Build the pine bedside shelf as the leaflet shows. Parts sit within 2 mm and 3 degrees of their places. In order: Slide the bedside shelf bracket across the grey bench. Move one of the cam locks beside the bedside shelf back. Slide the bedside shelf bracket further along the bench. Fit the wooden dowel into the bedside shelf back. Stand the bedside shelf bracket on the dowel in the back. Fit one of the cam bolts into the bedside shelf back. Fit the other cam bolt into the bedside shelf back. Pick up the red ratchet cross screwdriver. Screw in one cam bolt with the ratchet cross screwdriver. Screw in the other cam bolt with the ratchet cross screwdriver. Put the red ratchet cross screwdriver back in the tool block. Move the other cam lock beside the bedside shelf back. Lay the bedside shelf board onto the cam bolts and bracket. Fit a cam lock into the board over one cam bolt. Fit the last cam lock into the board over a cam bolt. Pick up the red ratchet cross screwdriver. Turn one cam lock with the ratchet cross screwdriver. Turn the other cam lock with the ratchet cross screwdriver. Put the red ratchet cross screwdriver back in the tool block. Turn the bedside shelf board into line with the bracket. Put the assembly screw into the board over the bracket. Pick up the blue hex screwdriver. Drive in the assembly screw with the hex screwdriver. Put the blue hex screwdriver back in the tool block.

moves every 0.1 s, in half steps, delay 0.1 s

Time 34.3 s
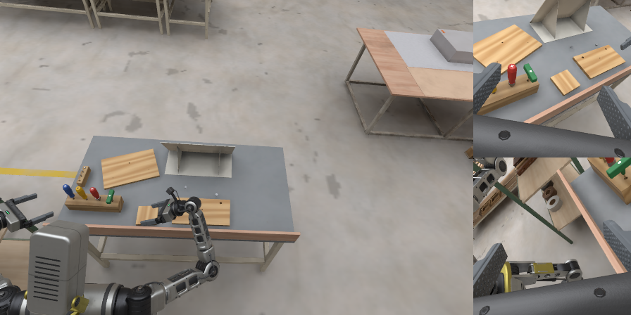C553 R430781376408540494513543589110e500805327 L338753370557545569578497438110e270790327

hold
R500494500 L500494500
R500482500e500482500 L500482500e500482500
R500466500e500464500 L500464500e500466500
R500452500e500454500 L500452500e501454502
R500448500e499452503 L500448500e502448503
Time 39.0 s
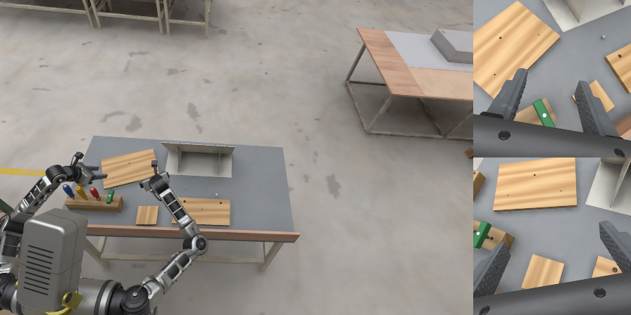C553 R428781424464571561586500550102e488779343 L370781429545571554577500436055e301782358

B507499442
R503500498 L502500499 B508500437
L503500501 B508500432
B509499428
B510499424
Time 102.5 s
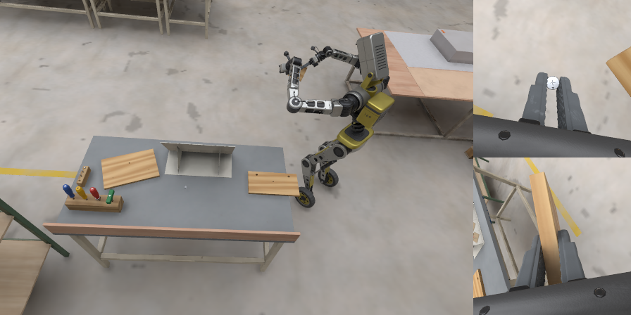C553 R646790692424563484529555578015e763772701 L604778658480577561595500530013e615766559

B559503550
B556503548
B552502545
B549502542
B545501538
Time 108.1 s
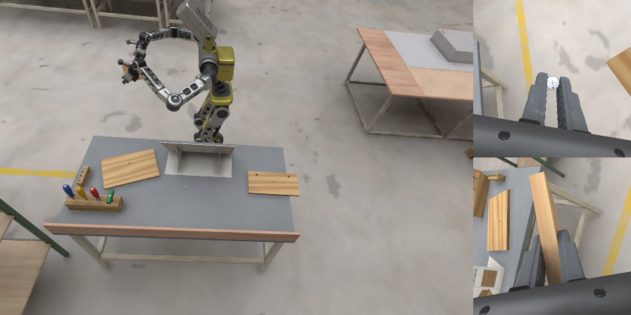C553 R346790647468563430454555570015e407772746 L348778593439577520531500595013e437766543

B573502529
B572502529
B570502528
B569502528
B567502527
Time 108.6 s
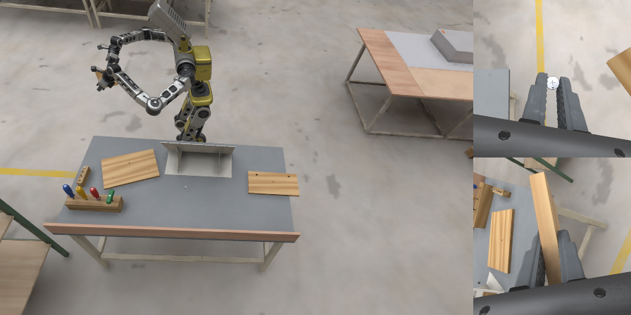C553 R309790625476563426446555564015e359772730 L317778572437577513521500598013e411766532

B565501526
B563501525
B561501525
B559501524
B556501523
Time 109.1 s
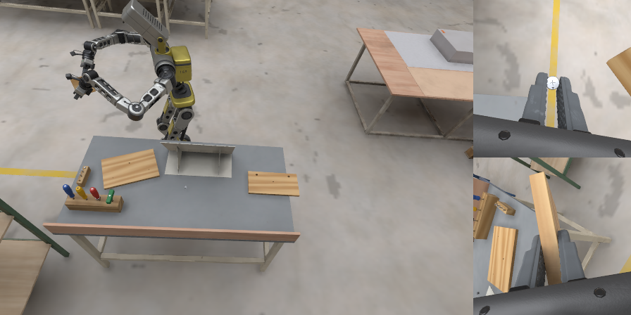C553 R279790603483563424440555559015e317772712 L292778550436577507511500599013e389766519

B554501521
B551501520
B548501519
B545501518
R501498502 L501498502 B543501517
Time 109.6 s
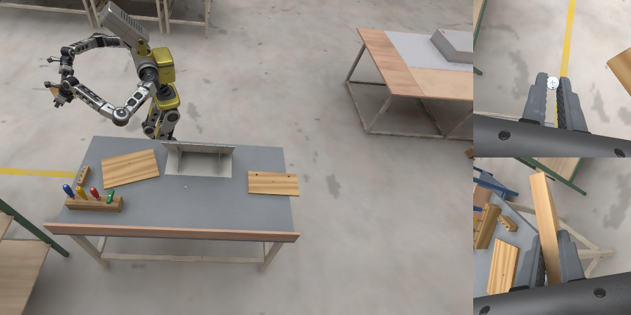C553 R256790582489563423436555554015e285772694 L274778531436577502503500600013e372766508

B540501516
B536500515
B532500513
B529500512
L500500500 B526501510
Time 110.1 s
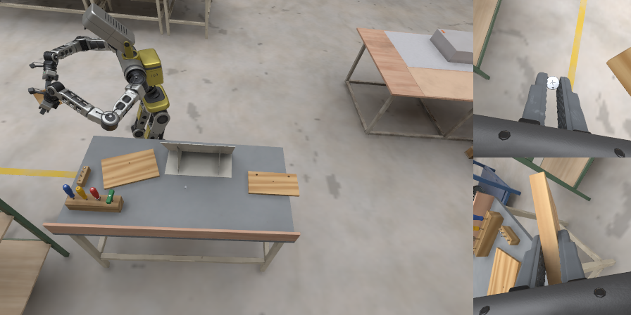C553 R241790567494563423433555550015e263772679 L261778517436577499498500600013e360766498

B522500509
B519500508
B515500506
B511500504
B508500503
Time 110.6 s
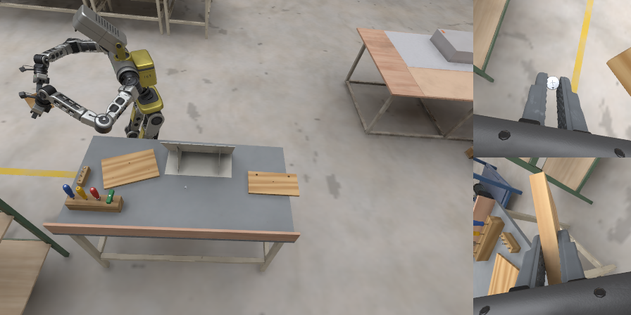C553 R233790558496563423432555548015e251772670 L255778509436577497495500600013e354766493

hold
hold
hold
hold
hold
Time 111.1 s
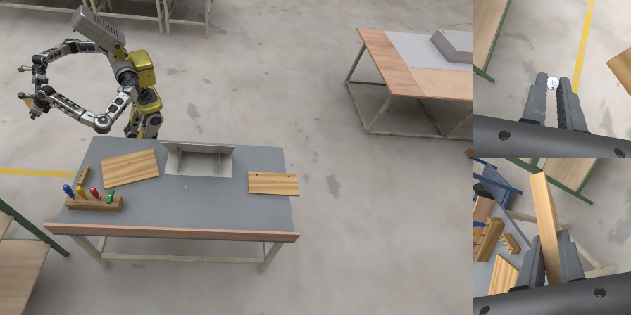C553 R233790557496563423431555548015e249772669 L254778508436577496494500600013e353766492

L508510502495510496500
L519518507488520491500
L528530511480532487500
L535538514475540483500
L543546516473548479500
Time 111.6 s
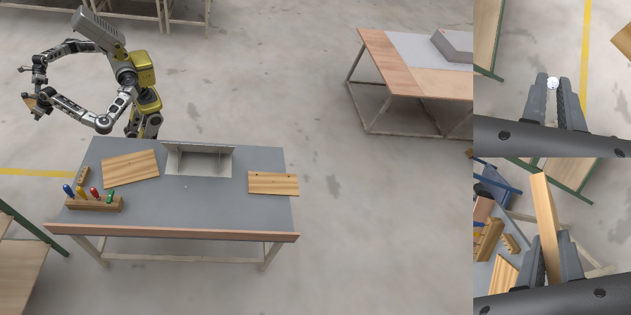C553 R233790557496563423431555548015e249772669 L259783510442581499513511599013e354766491

L548550517470554479500
L549552519471558476500
L548552517474560476500
L548552517476560477500
L550550516477560479500
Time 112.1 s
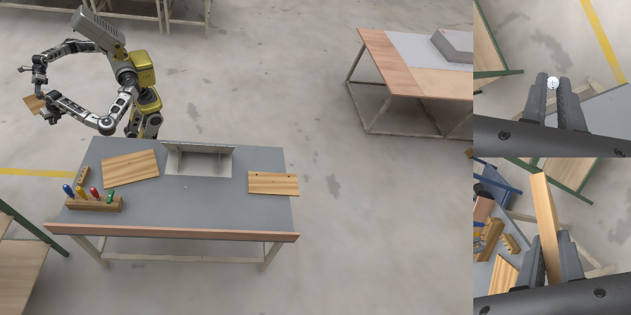C553 R232790557496563423431555548015e249772669 L271797514460592502563526573013e358767491

L549550519479562478500
L548550517484562477500
L548550517486564478500
L550548516488564477500
L551550518489564479500
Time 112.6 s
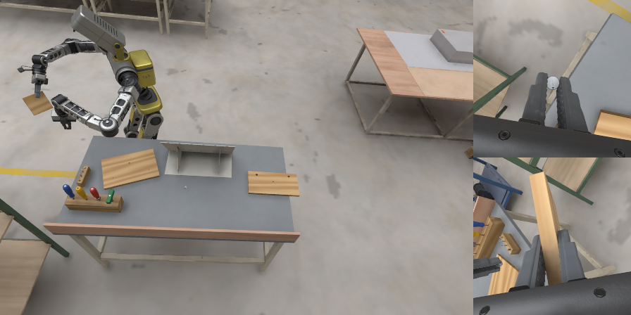C553 R233790557496563423431555548015e249772669 L285810519481598503596518521013e361769490

L549550519493564478500
L550548516495564477500
L550548516498564478500
L550548516501564478500
L550548516504564476500
